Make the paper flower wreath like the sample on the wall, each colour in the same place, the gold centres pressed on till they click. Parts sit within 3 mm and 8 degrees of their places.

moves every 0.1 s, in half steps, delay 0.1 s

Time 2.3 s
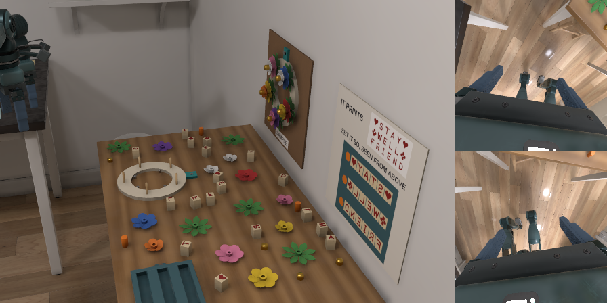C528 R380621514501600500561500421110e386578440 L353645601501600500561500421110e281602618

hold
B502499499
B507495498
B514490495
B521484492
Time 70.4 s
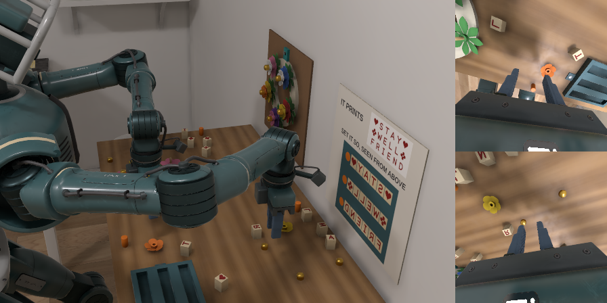C528 R530668471500600500520500402024e484605411 L458668488499600500536501407050e440608561

R554508425500492500500 L516526449500504498500
R545516438500494500500 L508530475
R529522460498494498500 L503524492498502498500
R514526479 L502514498
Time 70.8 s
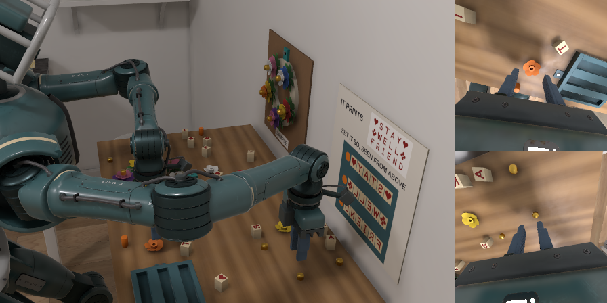C528 R539672457500600500526500403024e483607408 L460674481500600500534500406050e442611553

R505522492500498500500 L500506502
R504514498 L502504502500500500500
hold
L500500500
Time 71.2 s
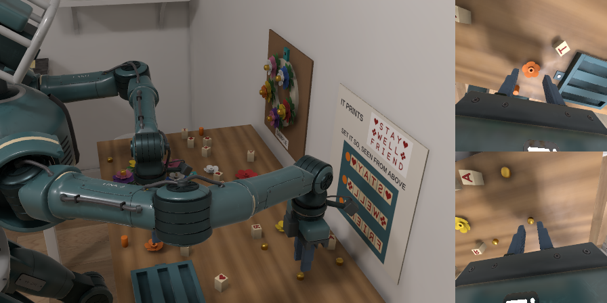C528 R540675456500600500527500404024e483609408 L460675481500600500534500406050e442611553

hold
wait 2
L500512500
L498526498
L496536498
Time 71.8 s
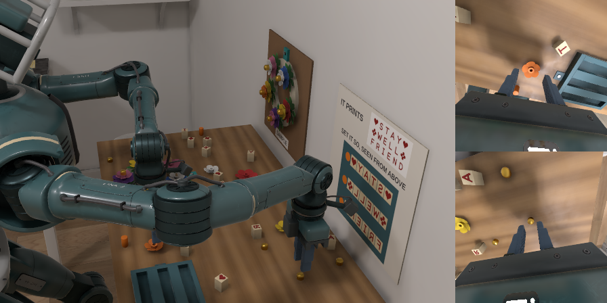C528 R540675456500600500527500404024e483609408 L460677481500600500534500406050e442613553

L496536498
L500528500
L500518500
L500508500
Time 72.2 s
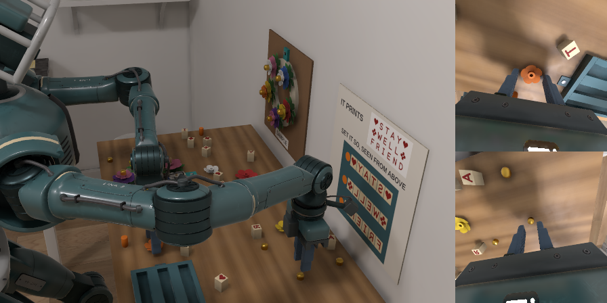C528 R540675456500600500527500404024e483609408 L460684481500600500534500406050e442616552

hold
L500500500
L500500500500500500488
hold
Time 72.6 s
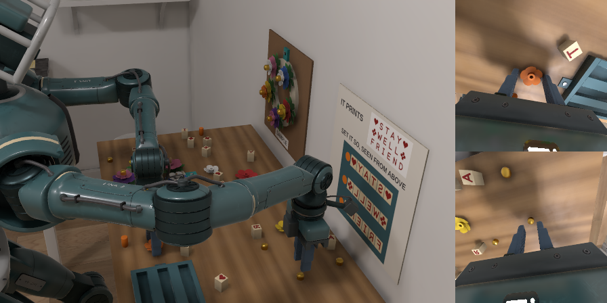C528 R540675456500600500527500404024e483609408 L460684481500600500534500406045e442616552

hold
hold
L500494500
L500484500
L500466502
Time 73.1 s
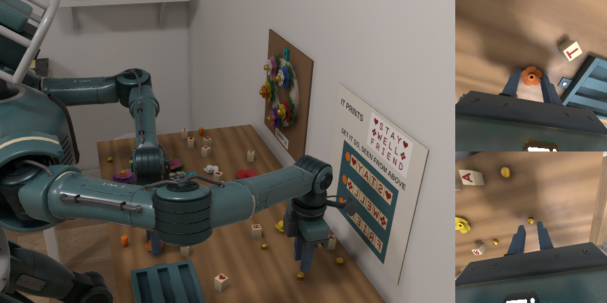C528 R540675456500600500527500404024e483609408 L460682481500600500534500406041e442615553

L498446506500496500500
L494438525500492500500
L486442555500488500500e486462553
L480458580500484502500e478466578
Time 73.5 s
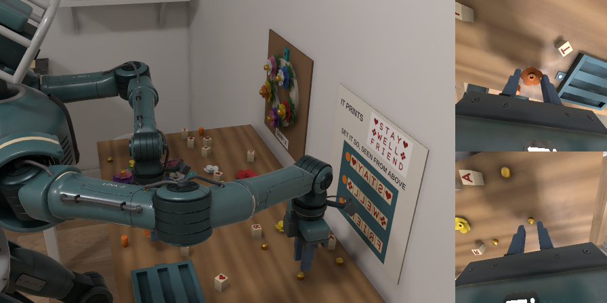C528 R540675456500600500527500404024e483609408 L458670486501600500539499408041e440609559

L478480596500482502500
L476496600502482502500
R500502500 L476502602502482502500
L476502602502480500500
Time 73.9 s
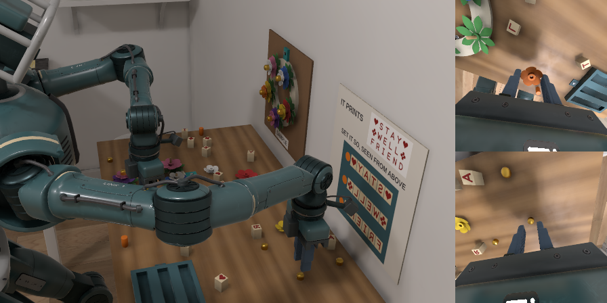C528 R540675456500600500527500404024e483609408 L453668507500600500551500414041e433606579

L474502602500480500500
L474502602500480502500
L476502602500480502500e428500580
L476500600502480502500e422498577
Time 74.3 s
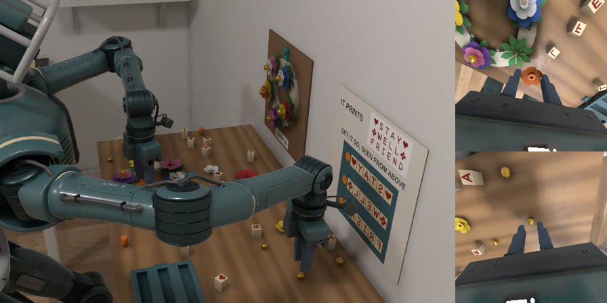C528 R540675456500600500527500404024e483609408 L448668529500600499563499423041e419607599

L476498600502482500500e417502569
L476500600502482500500e411502563
Re500494502 L476500602500482500500
L478500594500484502500
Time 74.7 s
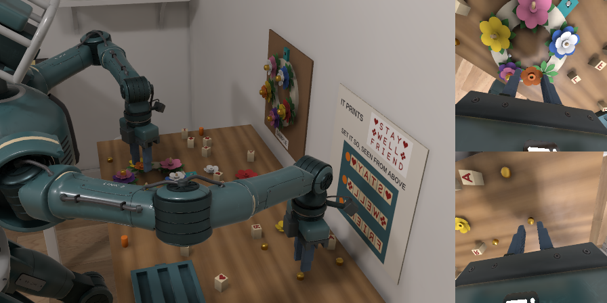C528 R540675456500600500527500404024e483609408 L443668551501600500573499432041e399608613

L481502584502488502500
L483506568502490502500
L488508547500492500500
L492510529
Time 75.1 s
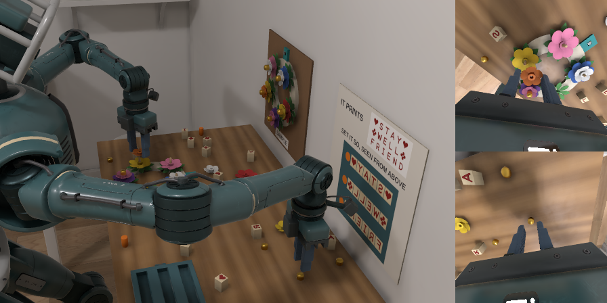C528 R540675457500600500527500404024e483608408 L439669566500600500579500438041e386610618

L497510512
L500508502
hold
hold
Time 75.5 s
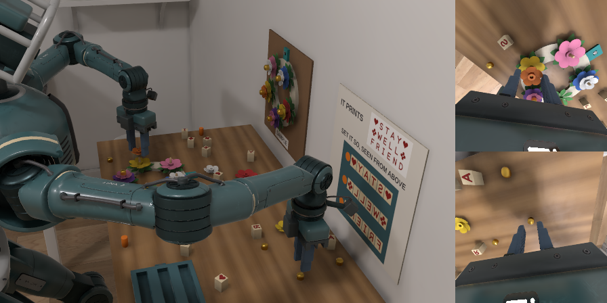C528 R540675456500600500527500404024e483608408 L439670568500600500579500438041e384611619

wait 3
R500504500 L500504500
R498508500 L498508500
R498514500 L498510500
R500518500 L500510502
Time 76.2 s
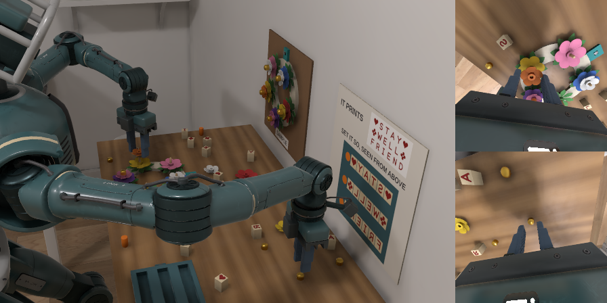C528 R540676457500600500527500404024e483609408 L439672568500600500579500438041e384612619

R500522500 L500512500
R500524502 L500514500
R500524502 L500516500
R500522500 L500516500
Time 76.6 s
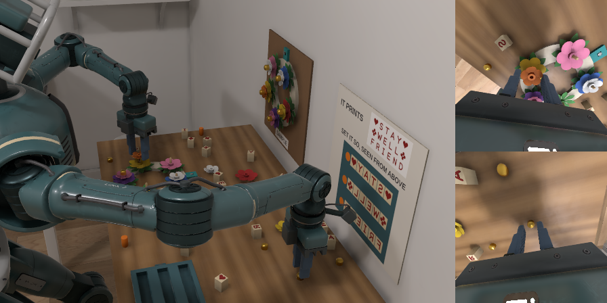C528 R540681457500600500527500404024e484611409 L439675568500600500579500438041e384613619

R500516498 L500514500
R500510500 L500512500
hold
L500502500
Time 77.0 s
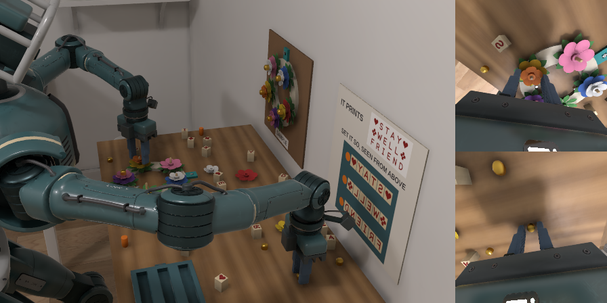C528 R540684457500600500527500404024e484612409 L439677568500600500579500438041e385614619

R500500500500500500484 L500500500500500500510
L500500500500500500508
hold
hold
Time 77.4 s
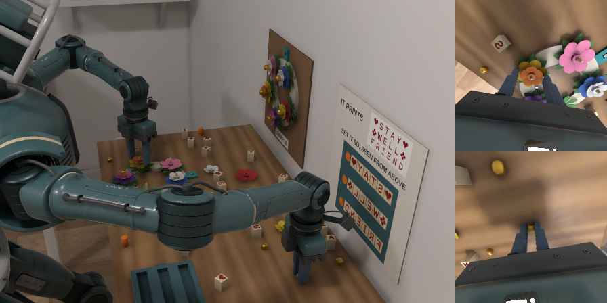C528 R540684457500600500527500404015e484612409 L439677568500600500579500438049e385614619

R500498500 L500498500
R500490500 L500490500
R500476500500500500504 L496476502
R496454504 L483462507500506500500
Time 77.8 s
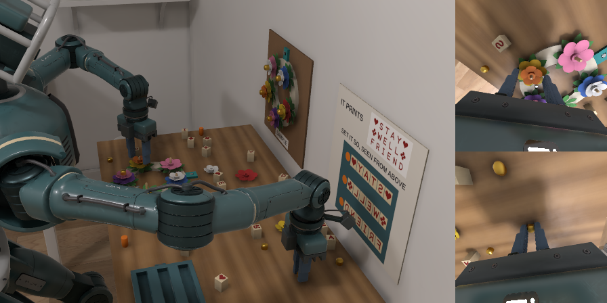C528 R540682457500600500527500404015e484611408 L439675568500600500579500438049e384613619

R491438511 L465456517500514500476
R473440534 L436468531500522500500
R453452560e499470510 L415486543500528500500
R438472575 L413504543500528500500
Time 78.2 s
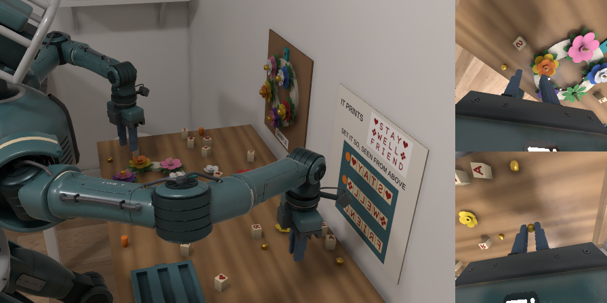C528 R534670464500600500527500404015e483606409 L426668574500600500569500427028e367613621

R432490580 L427516536500524500500
R432500580 L454526522500516502500
R432502582 L475530512500510502500
R433502584 L490524505
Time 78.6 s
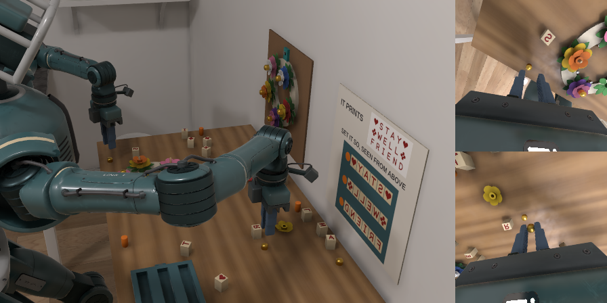C528 R518669483500600500526500404015e485603415 L415674580500600500558500419025e352617621

R432500582e512484551 L498514500
R432498582e510482555 L500506500
R432498582e511488561
R432500582e509490565 L500502500
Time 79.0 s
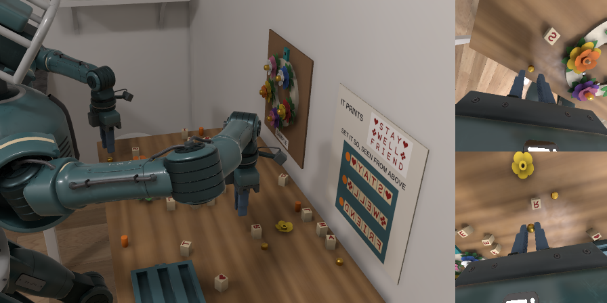C528 R503668501500600500526500404015e488600426 L415675580500600500558500419025e352617621

R432502582e506488570
R432500582
R434498582
R432500582
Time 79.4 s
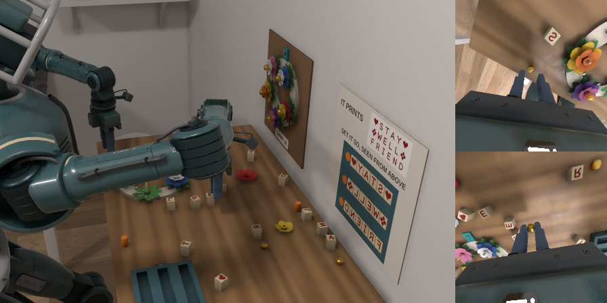C528 R488668519500600500526500404015e488598442 L415675580500600500558500419025e352617621

R432500582
R432500580
R434500580e479494586
R440500573
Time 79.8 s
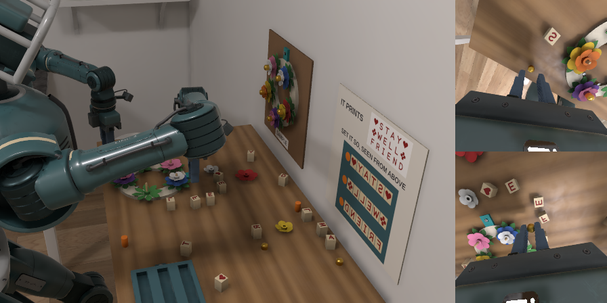C528 R474669536500600500527500404015e486598461 L415675580500600500558500419025e352617621

R449500562
R462504545
R475506532
R487506517
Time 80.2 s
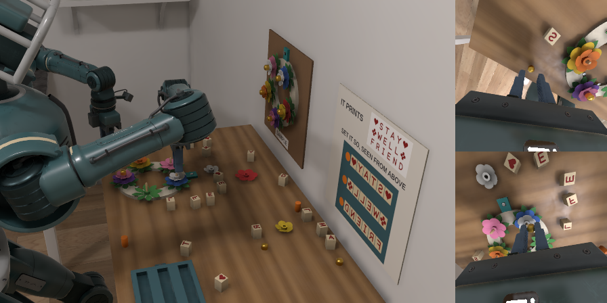C528 R467669544500600500527500404015e482598472 L415675580500600500558500419025e352617621

R495508506
hold
hold
hold
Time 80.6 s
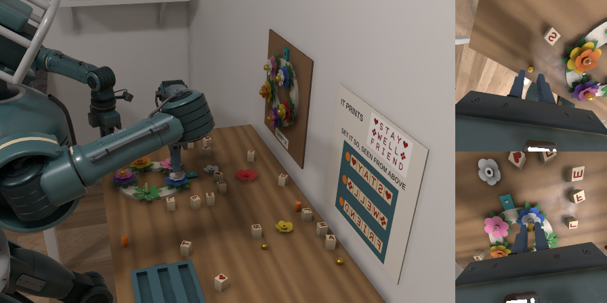C528 R466670545500600500527500404015e481599473 L415675580500600500558500419025e352617621

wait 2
R502506500
R502510500
R502512500
R500512500
R500512500
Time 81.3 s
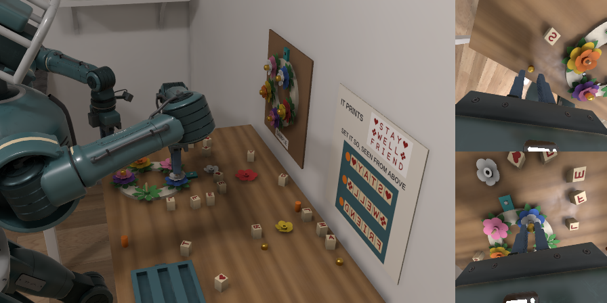C528 R466672545500600500527500404015e482600473 L415675580500600500558500419025e352617621

R500512500
R500512500
R500514500
R500514500
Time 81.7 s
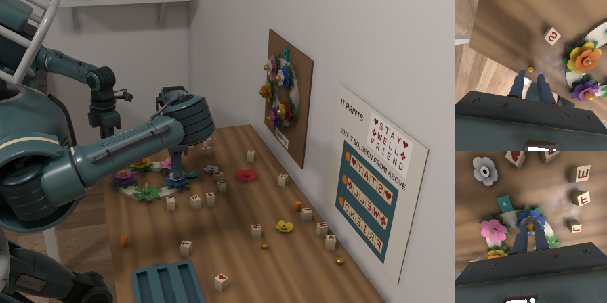C528 R466675545500600500527500404015e482601473 L415675580500600500558500419025e352617621

R500516500
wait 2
R502508498
R502502498
R502498498
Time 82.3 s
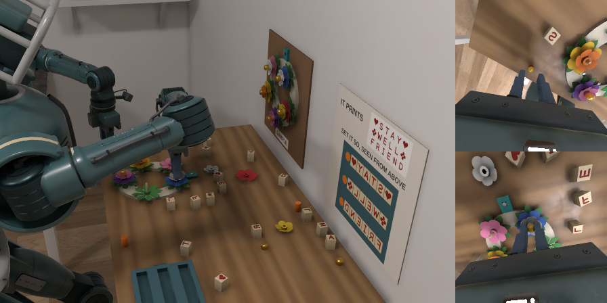C528 R466675545500600501527501404015e482602473 L415675580500600500558500419025e352617621

R502496500
R500494500
hold
hold
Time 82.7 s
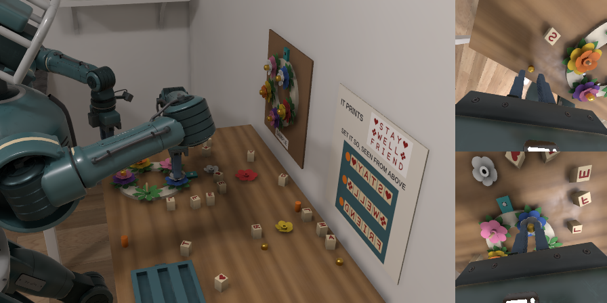C528 R466674545500600500527500404015e482601473 L415675580500600500558500419025e352617621

hold
hold
L500512500
L500526500
L500534500
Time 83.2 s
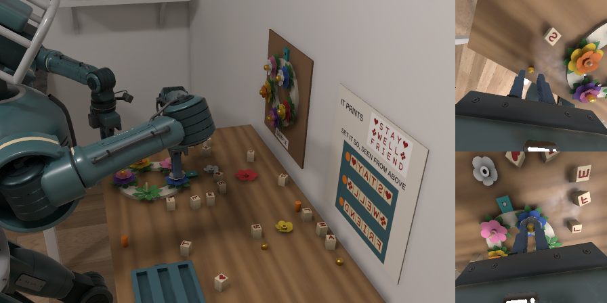C528 R466674545500600500527500404015e482601473 L415678580500600500558500419025e352618621

L500536500e506504500
R500502500 L500530500e504502500
R502506500 L500518500e504502498
L500508500e502500498
